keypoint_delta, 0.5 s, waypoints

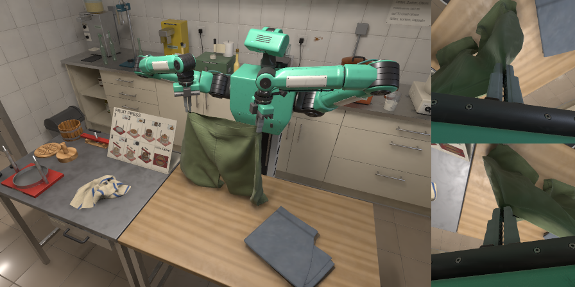R -127 569 1072, 1 100 -5, 99 0 15, 3. L 171 569 904, -5 100 -1, 27 1 -96, 3. Camera 985, 0 58 82, 100 0 0

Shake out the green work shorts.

R468575443494500499503500499 L465574440499500503500500494
